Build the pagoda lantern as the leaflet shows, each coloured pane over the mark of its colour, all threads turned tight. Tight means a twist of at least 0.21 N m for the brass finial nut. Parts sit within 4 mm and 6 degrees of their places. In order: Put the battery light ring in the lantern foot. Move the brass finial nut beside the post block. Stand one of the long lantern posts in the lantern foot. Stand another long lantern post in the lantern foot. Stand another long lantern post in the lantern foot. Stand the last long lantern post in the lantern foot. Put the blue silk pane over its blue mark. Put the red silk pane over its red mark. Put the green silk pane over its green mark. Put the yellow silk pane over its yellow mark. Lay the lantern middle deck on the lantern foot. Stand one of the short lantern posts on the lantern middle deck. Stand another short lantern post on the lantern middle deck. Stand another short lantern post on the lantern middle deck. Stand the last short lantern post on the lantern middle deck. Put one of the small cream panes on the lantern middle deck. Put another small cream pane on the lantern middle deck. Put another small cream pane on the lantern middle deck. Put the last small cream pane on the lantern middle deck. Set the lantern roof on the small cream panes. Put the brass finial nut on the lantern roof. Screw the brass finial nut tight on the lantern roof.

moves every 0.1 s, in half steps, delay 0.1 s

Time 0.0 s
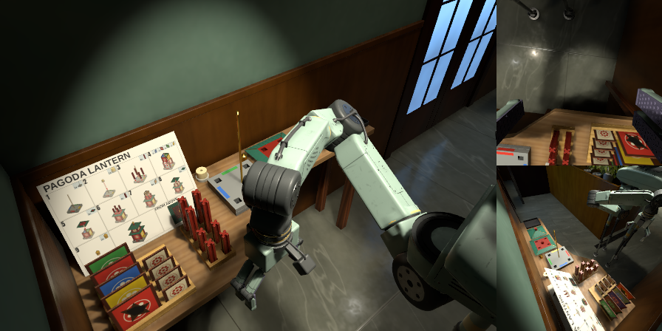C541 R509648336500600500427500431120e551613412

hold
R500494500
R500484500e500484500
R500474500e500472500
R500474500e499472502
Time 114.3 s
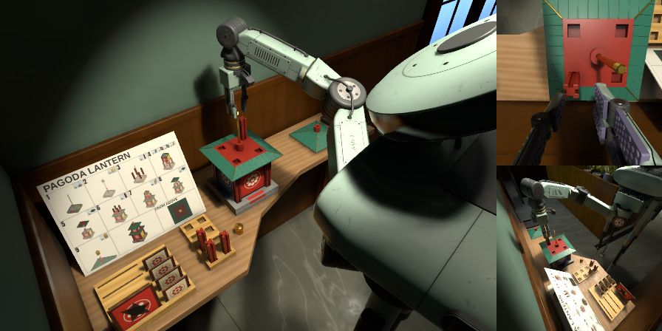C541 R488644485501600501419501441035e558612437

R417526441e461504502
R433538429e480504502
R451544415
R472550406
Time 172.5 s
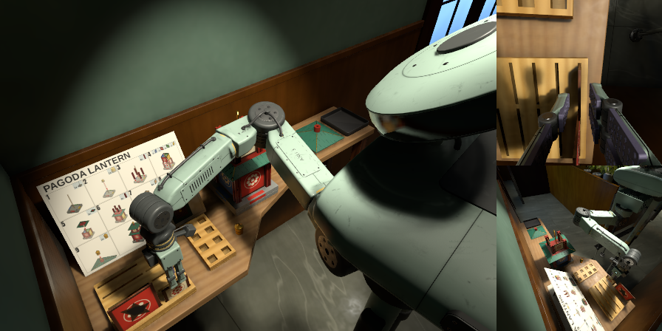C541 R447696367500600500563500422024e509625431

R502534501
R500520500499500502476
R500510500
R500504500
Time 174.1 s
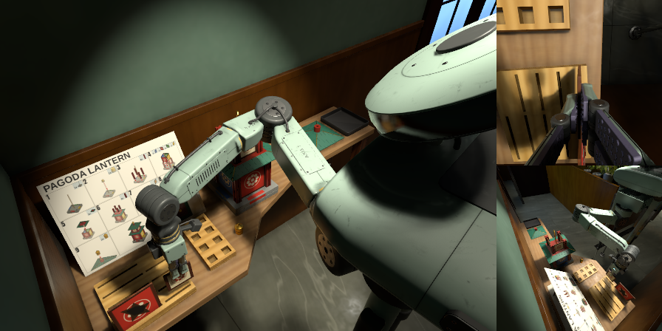C541 R452690371499600500555500416003e517620434

R574450563499528497500
R573452565499528497500e610478510
R572452566501528498500e615478503
R571450568501530498500e611486497
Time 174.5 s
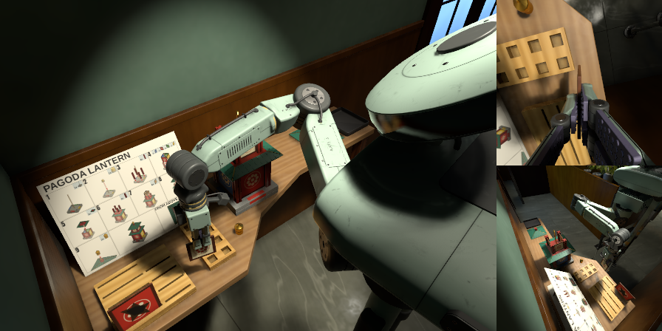C541 R468678384499600500536500407003e541615438

R568450569499530497500e606490491
R566450570499530497500e603490484
R565448574501530498500e598494480
R564448576501530498500e590496474
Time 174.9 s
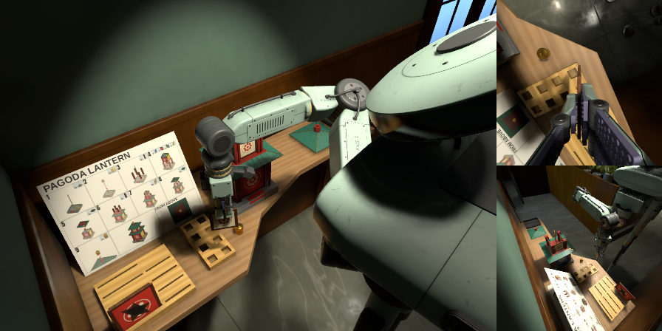C541 R482667399499600500514500401003e565613436

R560448575499530497500e579496473
R556448578499532497500e569492471
R555448580501532498500e560490470
R552448585501534498500e550490471
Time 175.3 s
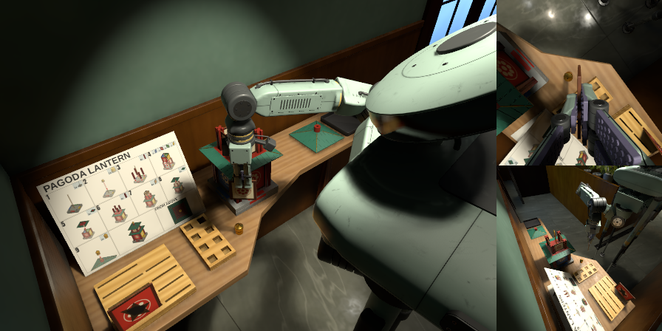C541 R494657414499600500494500400003e583612431

R545448588500534500500e536488475
R537446590500534500500e521482480
R532446591501534498500e506478485
R523448593503534499500e491476492
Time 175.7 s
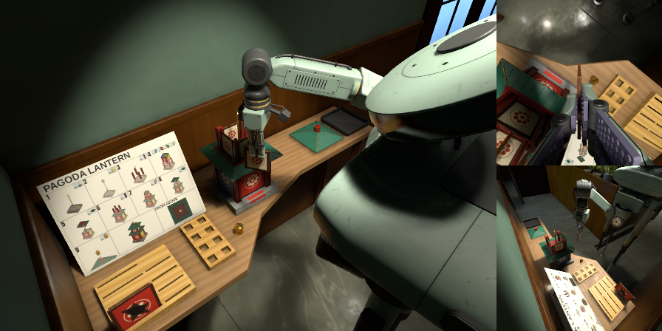C541 R505644434499600499467499406003e592609425

R514450597503534499500e479474497
R502452599503532499500e462472505
R490454599501532498500e446472512
R473462596503532499500e429474518
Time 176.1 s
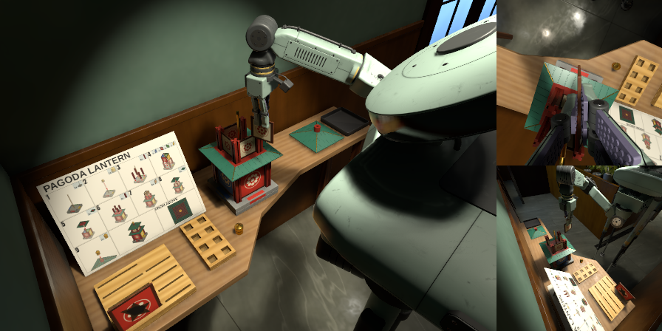C541 R509633455500600499444499417003e587604425

R462472591503532499500e420482520
R463496578503530499500e432494520
R470522559503528499500
R482536534504520500500
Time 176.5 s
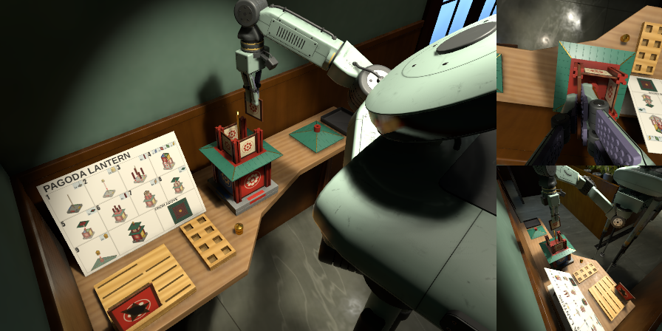C541 R502627474500600498426499432003e572600429

R492534514502512501500
R498520503502506501500
hold
hold
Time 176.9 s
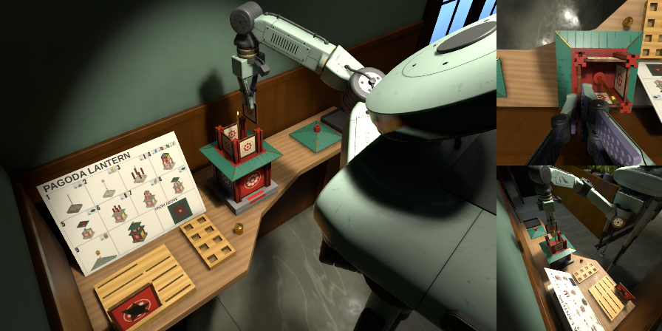C541 R500633478500600500420500441003e570603431

hold
R497508501
R497516501
R497524501
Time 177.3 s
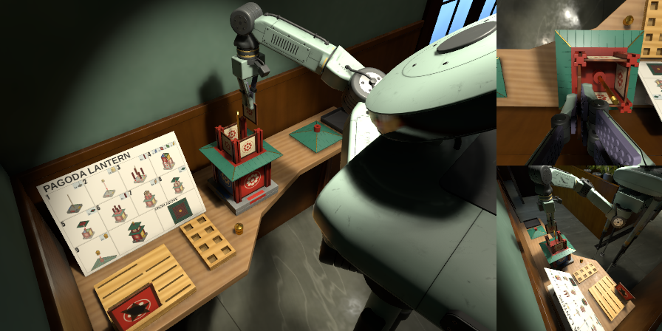C541 R500633478500600500419500441003e570603431

R500526500
R500516500
hold
hold
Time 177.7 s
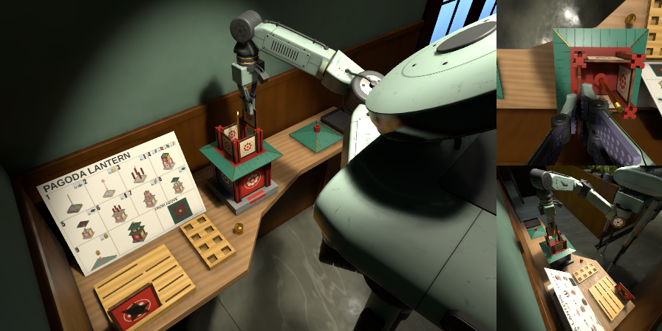C541 R499638478500600500420500441003e571606432

R500514500e507500497
R500530500
R500548500
R500560500
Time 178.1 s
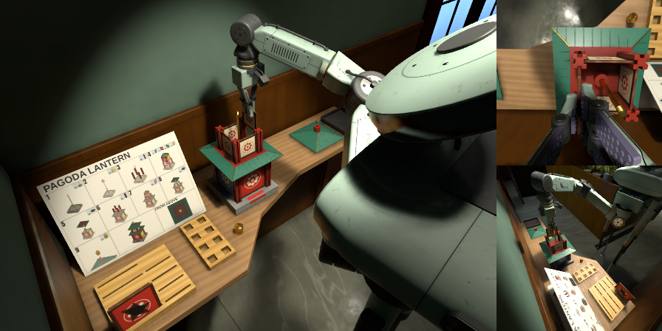C541 R499642478500600500419500441003e572606432

R500562500e518526506
R500556500e517520503
R500540500
R500526500
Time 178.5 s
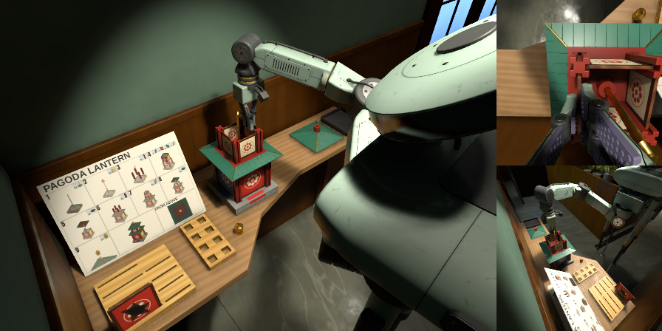C541 R499654478500600500419500441003e575612434

R500512500
R500504500
hold
hold
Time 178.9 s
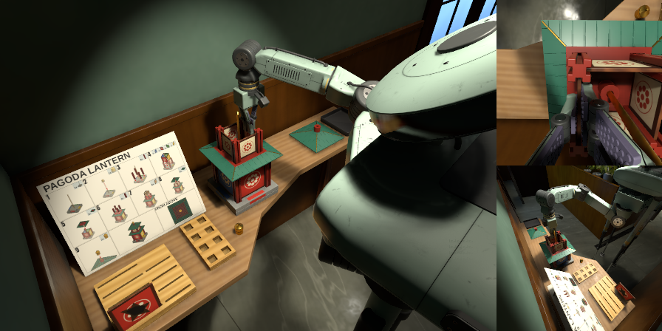C541 R499658478500600500419500441003e576613434

R500502500500500500511
hold
hold
hold
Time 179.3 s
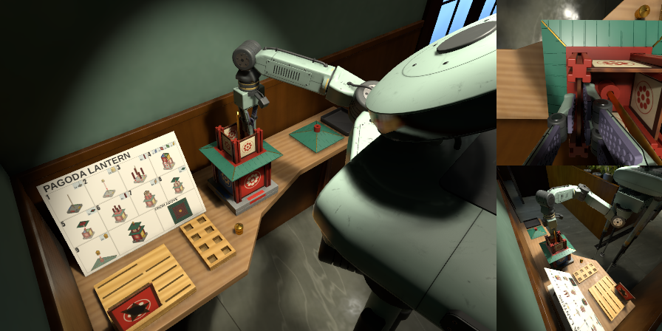C541 R499658478500600500419500441013e576614434

R500500500
hold
R500492500
R500480500
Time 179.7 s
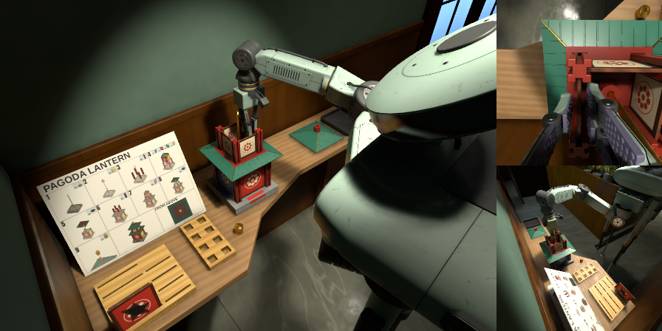C541 R499658478500600500419500441017e576614434

R500458500502500501500
R500434500503502502500
R503420502505506503500e493460484
R508418507507508504500e498458480
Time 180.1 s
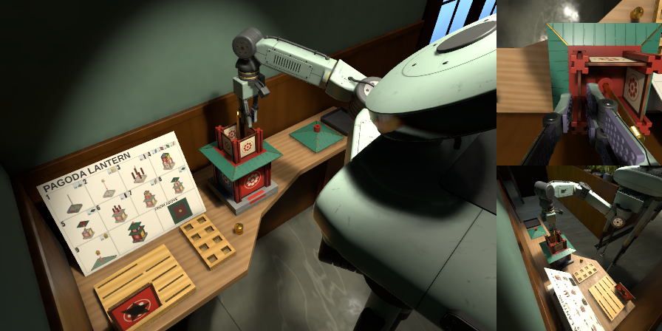C541 R499647479498600502419500442017e575610433

R520444517509508505531e510474483
R534484532510508506500e528498489
R549520546510510506500e542516492
R559544554509510505500e548528494
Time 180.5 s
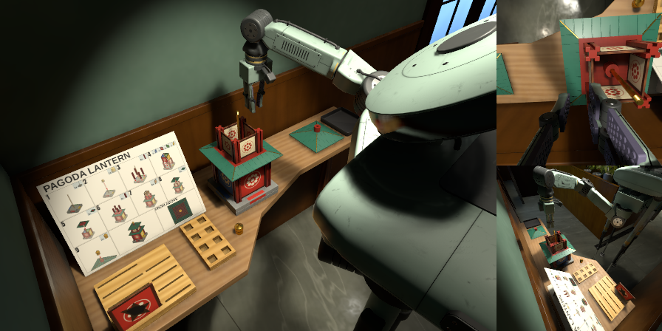C541 R505638484495599509415500447026e578605430

R565558560509508505500e550536495
R566560561510508506500e550538495
R570560563510510506500e548540494
R566556561510508506500e542538492
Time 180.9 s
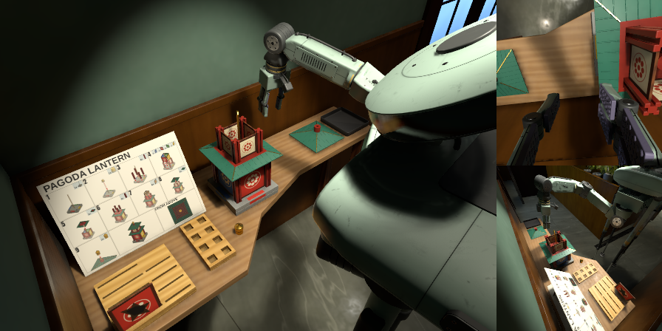C541 R519650497491598516412500453048e588612429

R566558561511508504500e537536492
R566558561511510504500e535538493
R568558562511510504500e532540493
R569558560511510504500e526538495
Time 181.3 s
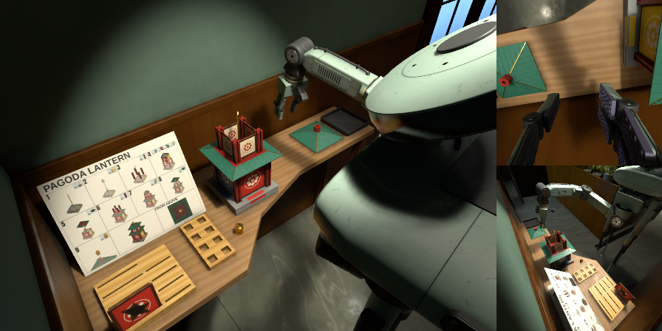C541 R533663510489596524409499459048e596620427

R568558562511510504500e525542494
R566556561512508503500e518538497
R568558562512508503500e515540498
R568560562512510503500e512544500
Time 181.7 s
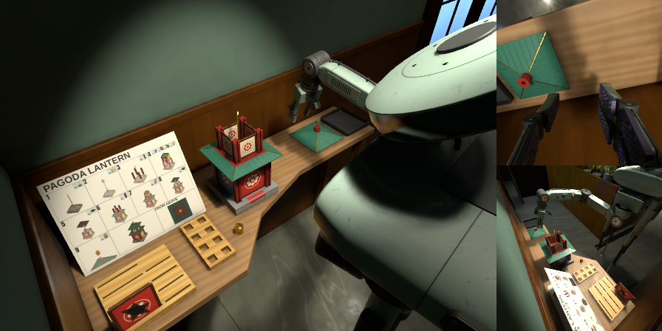C541 R548675524488594532406500465048e601629427

R566558561512510503500e508544502
R566556561512510503500e501542505
R565554560512510503500e496540507
R559552554512508503500e495532504
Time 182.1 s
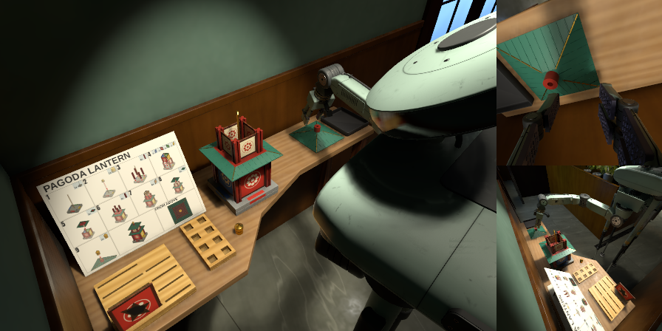C541 R563688537488591541404500472048e602638427

R548542545510506503500
R533524531506504501500
R519514518504504500500
hold
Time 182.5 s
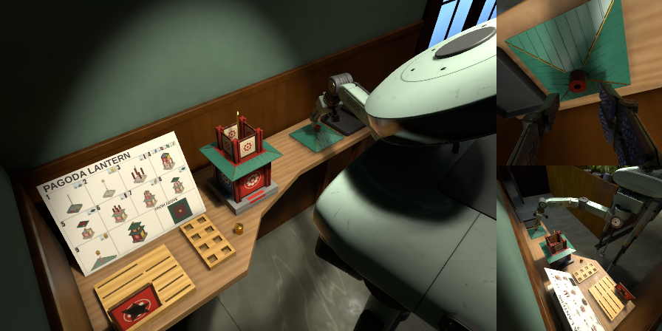C541 R572696545488588546403500476048e600645429

hold
R499498502
hold
hold
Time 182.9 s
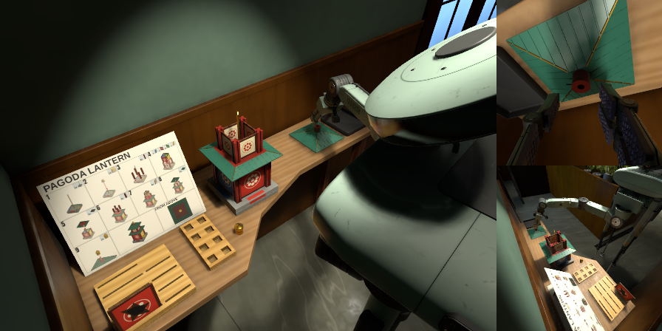C541 R572697546489588547403500477048e600645429

hold
R498512503
R495528509502500501500
R493540512e489514507
R494542510
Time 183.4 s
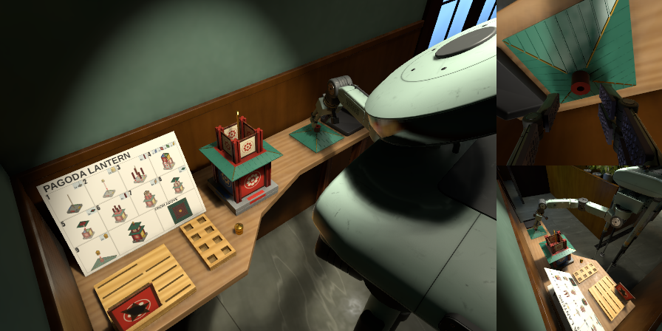C541 R572699547488587547403500477048e599647430

R498532508
R500522504500500500466
R498508503
R499504502
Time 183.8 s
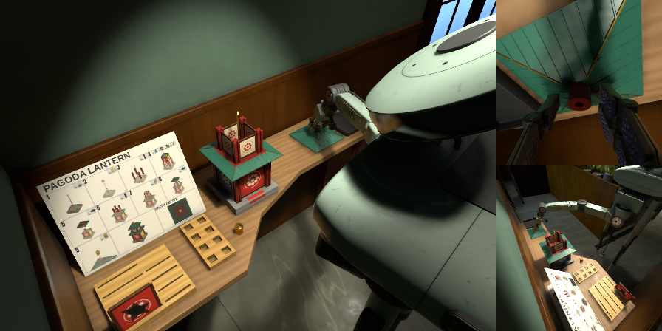C541 R571706549488587547403499477048e596650431

hold
hold
hold
hold
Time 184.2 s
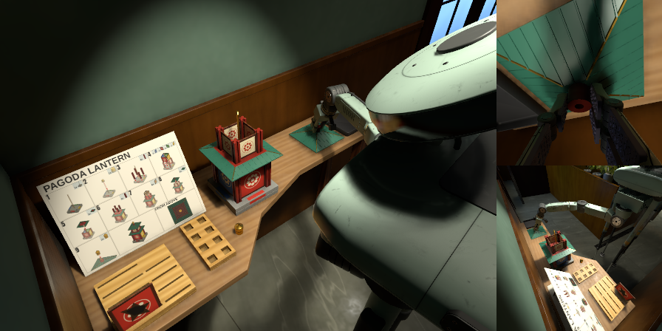C541 R571707549488587547403500477026e596650431

hold
R500486500500498500500
R498468499500496500500
R498438496500488500500
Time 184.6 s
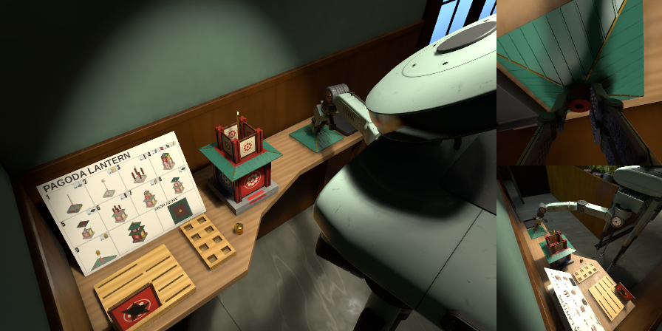C541 R571707549488587547403500476025e596650431

R497414493500480500500
R494398487500474500500e507454492
R486398480500472500500e507450492
R481396470500470500500e511454490
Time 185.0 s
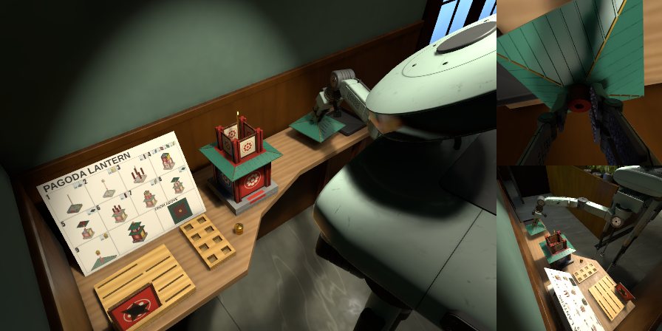C541 R570690547482587545407500463025e597643431

R476400462500470500500e514458485
R470406452500470500500e518460481
R464412443500470500500e520464482
R461422437499470502500e523468477
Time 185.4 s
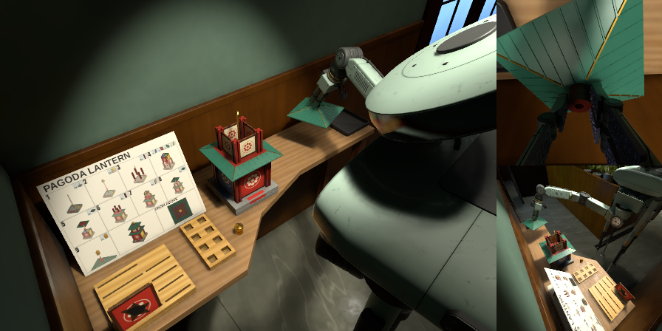C541 R565668539473587541417500444025e600634428

R457430432499472502500
R453438427500472500500
R450442424498472499500
R447440422497472501500e516480481
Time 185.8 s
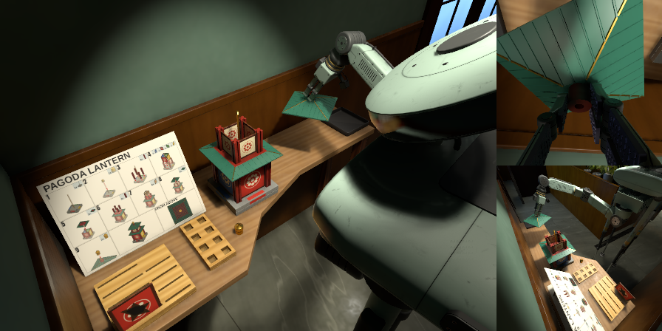C541 R556653525465587534431501427025e606628423

R444442427499472502500e508476486
R440444429499472502500e501474491
R438444433497474501500e493474496
R434442435498474499500e486476503
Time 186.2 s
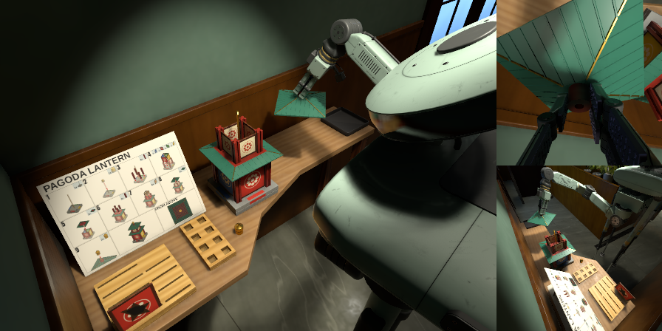C541 R544640508458587526448501415025e608623419

R429444439500472500500e481478508
R426444444499472502500e475476511
R423444445499472502500e465472516
R421442448500472500500e459472518
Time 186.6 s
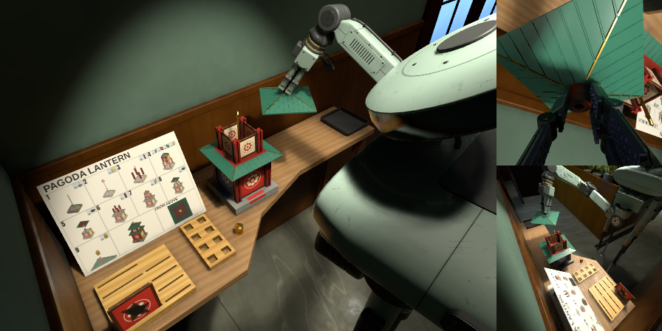C541 R529628495454587517466500406025e604617421

R419442452500474500500e449468523
R416446454499472502500e444470523
R416454454500470500500e442474523
R416464454500468500500e439482524
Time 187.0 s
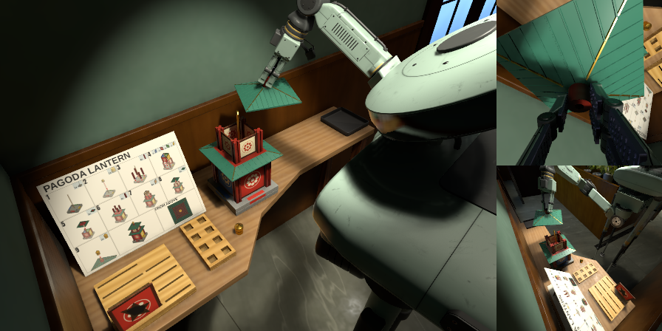C541 R511616484452588506487500401025e594610425

R419480456500466500500e441492525
R433510464499466502500e454510526
R452534476499468502500e473520521
R478540487499478502500e490526517
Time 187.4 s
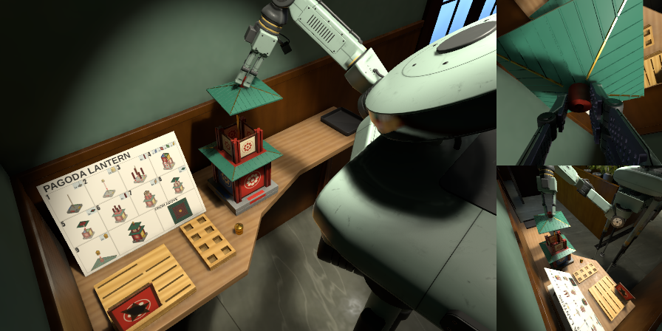C541 R494612474452588494512500401025e581609430

R492532493500486500500e501524510
R498518499
hold
hold
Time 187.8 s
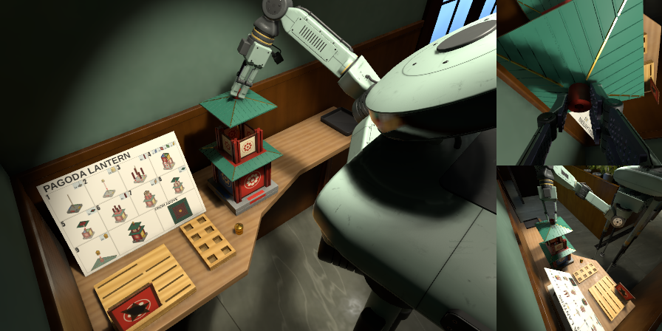C541 R491619473453588488524500403025e580613433

hold
R500502500502500501500
R500508500
R501516498
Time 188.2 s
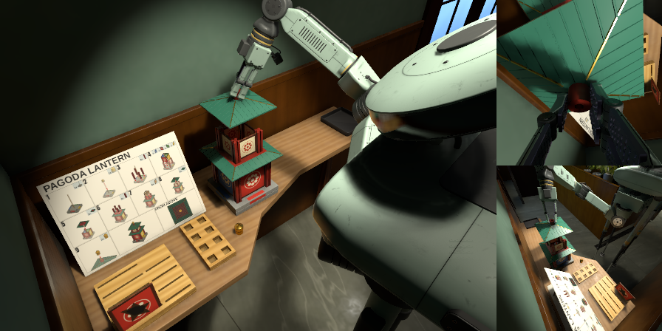C541 R491620473453588489524501403025e580613433

R501522498
R500514500
R500504500
hold
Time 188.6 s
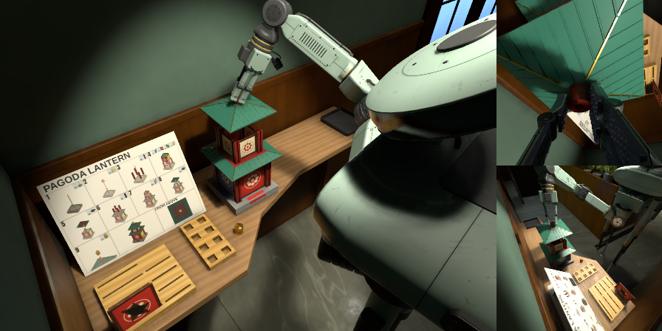C541 R491623473453588489524500403025e582616433

hold
R500514500
R500530500
R500548500e519524500
R502558501e522528499
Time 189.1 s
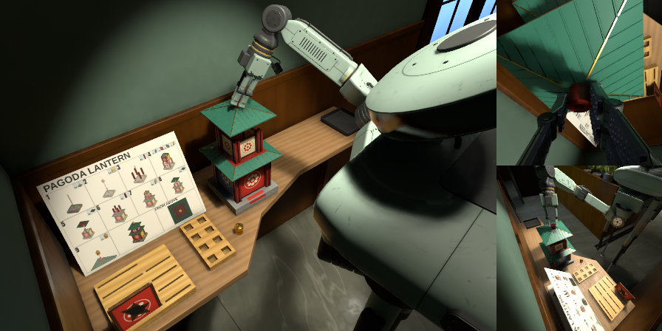C541 R491628473453587489524501403025e583618433

R502552501e519528500
R500536500
R501526498
R503520499
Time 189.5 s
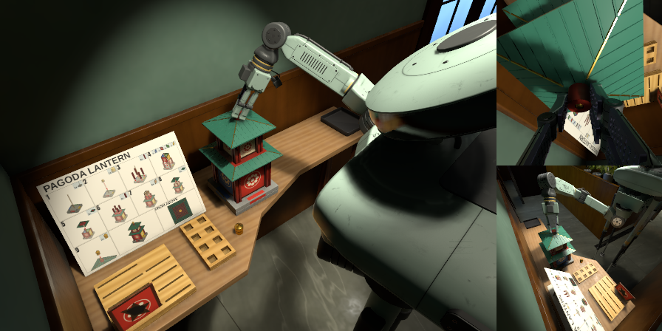C541 R491638473453587489524501403025e587624434

R500510500
R500502500
hold
hold
R500502500500502500513
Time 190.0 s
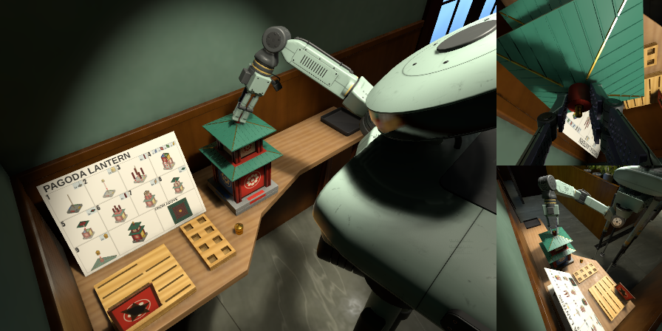C541 R491640472453587489524500403025e587626434

hold
hold
hold
hold
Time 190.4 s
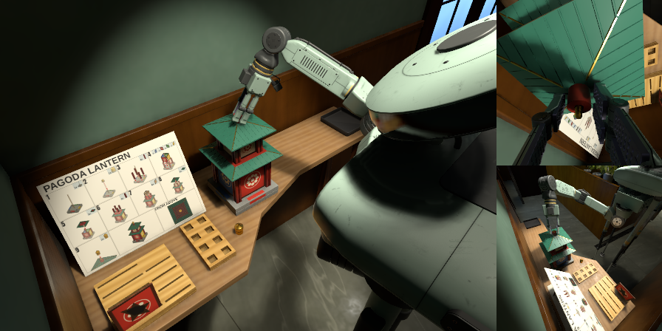C541 R491640472453587489523500403038e588626434

hold
R502494501
R508482502
R519464504
R531448502501500498500e501466491
